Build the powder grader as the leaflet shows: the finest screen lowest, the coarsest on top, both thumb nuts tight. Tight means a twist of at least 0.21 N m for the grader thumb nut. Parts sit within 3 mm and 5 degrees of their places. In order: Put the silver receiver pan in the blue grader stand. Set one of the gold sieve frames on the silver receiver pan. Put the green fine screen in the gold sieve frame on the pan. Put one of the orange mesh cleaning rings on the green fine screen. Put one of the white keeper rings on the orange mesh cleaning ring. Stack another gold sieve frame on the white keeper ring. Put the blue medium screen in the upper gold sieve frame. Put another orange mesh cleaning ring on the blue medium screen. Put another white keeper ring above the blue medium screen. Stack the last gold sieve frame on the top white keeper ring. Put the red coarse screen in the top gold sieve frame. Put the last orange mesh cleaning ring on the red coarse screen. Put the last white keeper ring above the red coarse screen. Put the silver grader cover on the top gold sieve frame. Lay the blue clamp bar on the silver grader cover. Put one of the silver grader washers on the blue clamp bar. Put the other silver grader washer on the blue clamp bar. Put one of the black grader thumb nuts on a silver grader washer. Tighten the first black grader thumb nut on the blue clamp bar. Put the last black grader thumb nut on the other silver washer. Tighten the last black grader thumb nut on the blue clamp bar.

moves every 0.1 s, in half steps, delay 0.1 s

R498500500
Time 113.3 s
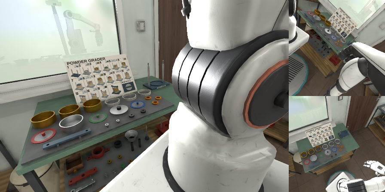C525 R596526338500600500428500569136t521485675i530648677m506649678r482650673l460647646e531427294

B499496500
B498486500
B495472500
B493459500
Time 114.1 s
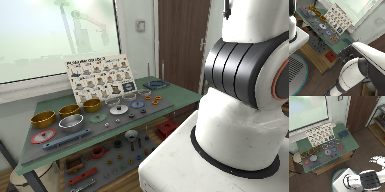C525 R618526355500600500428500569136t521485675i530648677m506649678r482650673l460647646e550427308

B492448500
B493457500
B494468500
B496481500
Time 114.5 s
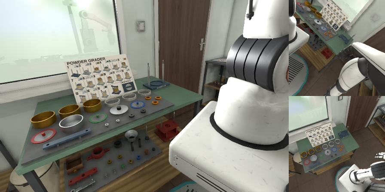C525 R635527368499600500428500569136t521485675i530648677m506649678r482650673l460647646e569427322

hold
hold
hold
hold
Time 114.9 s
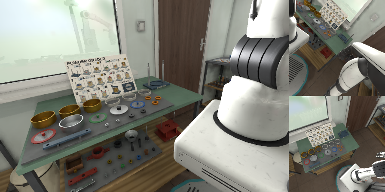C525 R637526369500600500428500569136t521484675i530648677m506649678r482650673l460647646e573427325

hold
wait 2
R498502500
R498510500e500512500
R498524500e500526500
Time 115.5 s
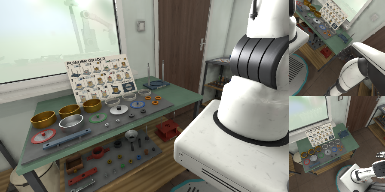C525 R637527369500600500428500569136t521484675i530648677m506649678r482650673l460647646e573427325

R498538500e500536500
R498548502e504540500
R498548502e504540500
R498542500e500540500
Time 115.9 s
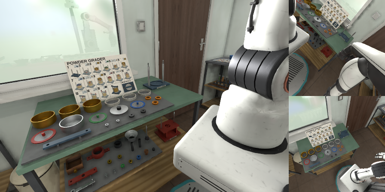C525 R637535369500600500428500569136t521484675i530648677m506649678r482650673l460647646e573434325

R498540500e500542500
R498540500e500542500
R498538500e498540500
R498536500e500540500
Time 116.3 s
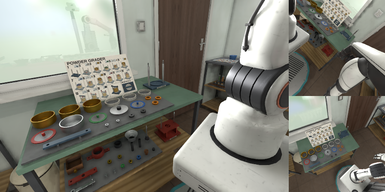C525 R637544369500600500428500569136t521484675i530648677m506649678r482650673l460647646e574443325

R498538500e500540500
R498540500e500540500
R498536502e498540500
R498524502e496540500
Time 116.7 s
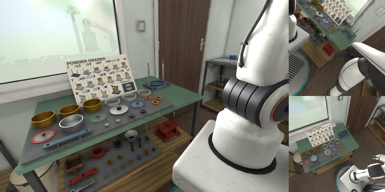C525 R637553369500600500428500569136t521484675i530648677m506649678r482650673l460647646e573452325

R500510500
hold
hold
hold
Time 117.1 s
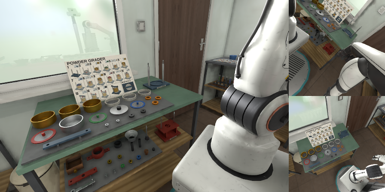C525 R637556369500600500428500569136t521484675i530648677m506649678r482650673l460647646e573457325

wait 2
Rr500499500
Ri502500500m501500500r500474501l501492504
Ri503500500m502500500r501432485l504456508
Ri503500500m503500500r503414443l509417484
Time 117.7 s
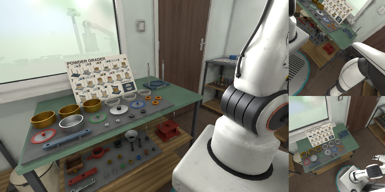C525 R637556369500600500428500569136t521485675i530648677m506649678r482642674l460645647e573457325

Rr503444429l509422443
Rr502481445l506461434
Rl501494463
Rl499503489
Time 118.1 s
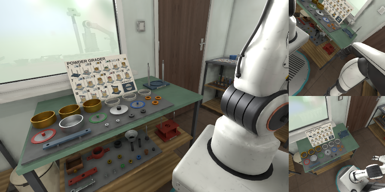C525 R637556369500600500428500569136t521484675i533648677m509649678r485557602l470553598e573457325

R496500502t500502501i500495501m500498500r500500497l500501496
R489500515t500507501i500489501m500492500
R477500530t500513501i500488500m500488500
R462500551t500512501i500496500m500488500
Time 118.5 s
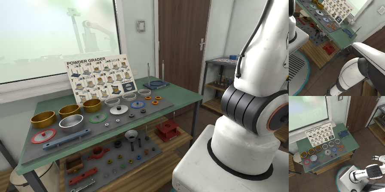C525 R637556371500600500428500569136t521486676i533642678m509646678r486557594l469555586e573457325

R446498570502500498500i500497500m500495500
R435500579t500496501m501500500l501500499
R427500580t500502501i500492501m500497500r500501497l501501497
R422500576504498498500t500494498i501500500m500498500r500501500l501500499
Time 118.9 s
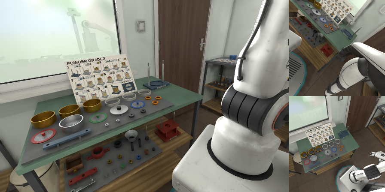C525 R626557385501600499428501569116t522498678i533634678m509636678r486557594l469555585e568456324

R418498573t500499499r500500501
R414500569506498498500t500499498i500503499l500500501
R413502563t500508502i499495501m500495500r500500498l500501499
R407502559506498500500t500499500i499500500m500501500r501500500l500500501
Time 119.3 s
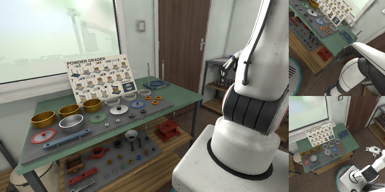C525 R609557401502600500427502568118t522495677i534634678m509634678r486557594l470555584e563457320

R405500552506498500500t500501499i500502500r500500501l500500501
R402502548506496500500t500498498m500503500r500500501
R400502542506496500500t500501499
R397502536506496500500t500505501i500496500m500496500r500500499l501500499
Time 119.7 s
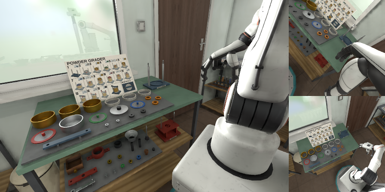C525 R589558413504600501425502566115t522497677i533634678m509634678r486557594l469556585e561457315

R395502532t500517502i500491501m500491500r500500496l501500496
R394504525506496502500t499500500i500501500m500501500r499500500l501500500
R392504519506494502500r500500501l500500501
R393504513r500500502
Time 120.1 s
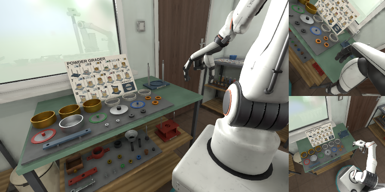C525 R566559420505600502423503564100t522507678i533629679m509629678r486557592l470556583e562457311

R393504509506496502500t500497499
R391504507506494502500
R391504503504494502500
R389504503504494502500
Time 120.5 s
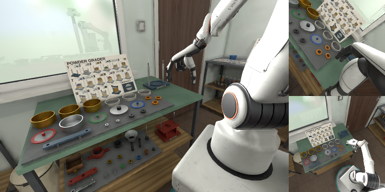C525 R543560423506600504421502561114t521499677i533634678m509634678r486557593l469556584e566457309

R390504501504494504500
R392506497504494504500
R390506493504494502500
R391504489504494502500
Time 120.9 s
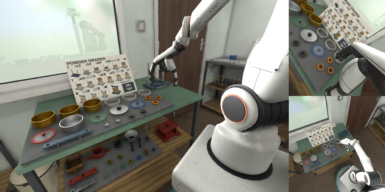C525 R519561423506600505418502558114t521499676i533634678m509634678r486557594l469556584e569457314

R393506485504492504500
R395506481504492504500
R394506477502492502500
R394504473502492502500
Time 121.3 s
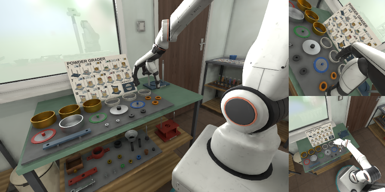C525 R496563421506600507416502554114t521499676i533634678m509634678r486557594l469556584e567456321

R394506469504492504500
R397506463504492504500
R399506460502490502500
R401506456502490502500
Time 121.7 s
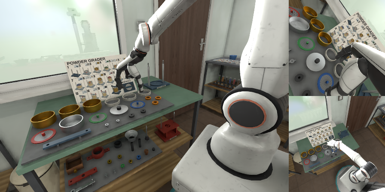C525 R473564415506599508413501549114t521499676i533634678m509634678r486557594l469556584e562457328

R404506452502490502500
R404506448502490502500
R404506444502490502500
R408506442502490502500
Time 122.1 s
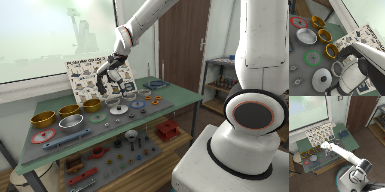C525 R451566405507599510410502543114t521499676i533634678m509634678r486557594l469556584e553458333

R408506442502490502500
R410508442502490502500
R412508443502490502500
R410508442502488504500
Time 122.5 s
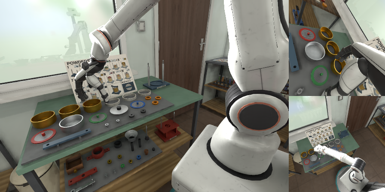C525 R431567393507599512407502536114t521499676i533634678m509634678r486557594l470556584e543461335

R412510445502488504500
R422524451502492502500
R435538459502494502500
R458542472
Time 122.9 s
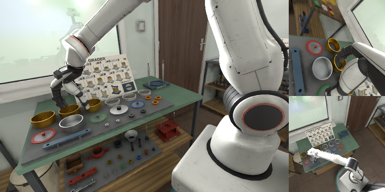C525 R412571381506599514404501529114t521499676i533634678m509634678r486557594l470556584e530465336

R479534486
R494518496
hold
hold
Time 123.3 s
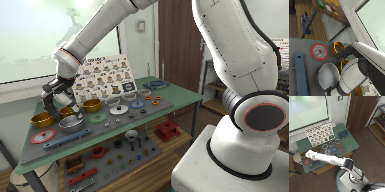C525 R405578377505599515404501528114t521499676i533634678m509634678r486557594l470556584e523469336

hold
hold
hold
R504496502
hold
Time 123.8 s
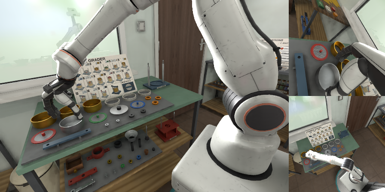C525 R405578377504599515404500528114t521499676i533634678m509634678r486557594l470556584e523469336

hold
R504498500
hold
R506492498
R512478497
R514480495
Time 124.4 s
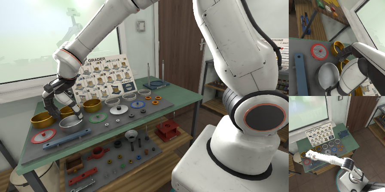C525 R406577377505599515404500528114t521499676i533634678m509634678r486557594l470556584e524468336

R512504495
R510524497
R506516498
R502500500500498500500
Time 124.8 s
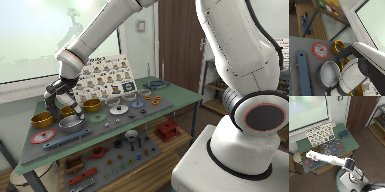C525 R408579376505599515404500528114t521499676i533634678m509634678r486557594l470556584e525467336

hold
hold
hold
R504506500
R504516500
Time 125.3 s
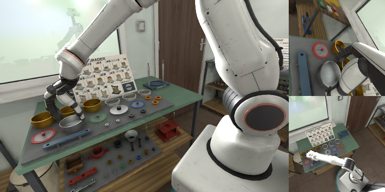C525 R408578376505599515404500527114t521499676i533634678m509634678r486557594l470556584e525468336

R504524500
R504524500
R504520500
R504516498
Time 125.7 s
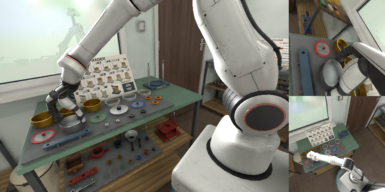C525 R408583376505599515404500527114t521499676i533634678m509634678r486557594l470556584e523469336

R502508498
R502502500
hold
Rt500504500i500498500m500497500
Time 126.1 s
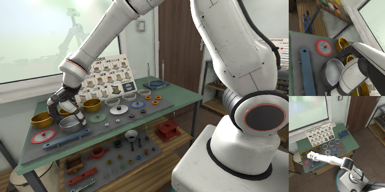C525 R408586376505599515404500527114t521499676i533634678m509634678r486557594l470556584e522469337

Rt500509500i500493500m500492500
Rt500513500i500489500m500488500
Rt500506500i500489500m500489500
Rt500499500i500496500m500499500
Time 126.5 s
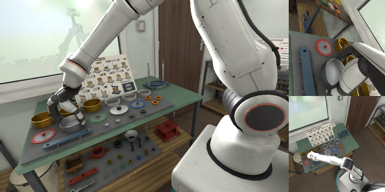C525 R408586376505599515404500527098t521507676i533627678m509626678r486557594l470556584e522469337

Rt501506501i500501500m500499500
Rt501519500i500497500m500495499r500501497l501501497
Rt501528499i499491500m500489499r500500496l501501496
R502494500t501527498i499488500m500487498r500500496
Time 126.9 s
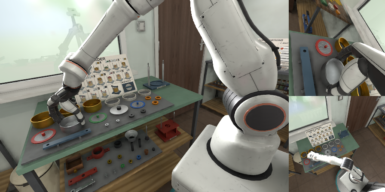C525 R408586376505599515404500527095t521508677i534625678m509625678r486557593l470556584e522469337

R502480500t501526498i499487500m500485498r500500496l501501496
R502464500r500500496
R502458500i499487500r500501496l500501497
R502464500r500501496l500501497
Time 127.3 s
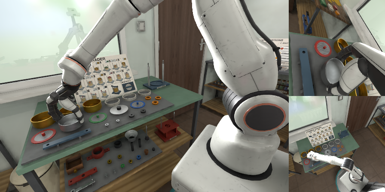C525 R408583376504599515404500527093t521510677i534625678m509625678r486557587l470557578e524468336

R502476500
Rr499501496l500501497
hold
Rr500501497l500501497
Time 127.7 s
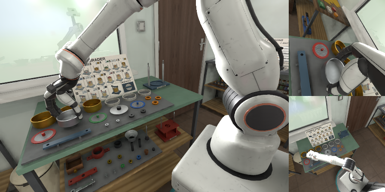C525 R408578376505599515404500527093t521510677i534625678m509625678r486558583l469559575e526467336

R504494500r500502498
R508480505
R515466513500502502500
R534452529
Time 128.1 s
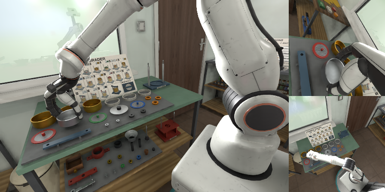C525 R408577377505599515404500527093t521510677i534625678m509625678r486560580l469560572e526467336

R553448542500504500500
R568456556500506498500
R577470565500508498500
R581480567498510498500
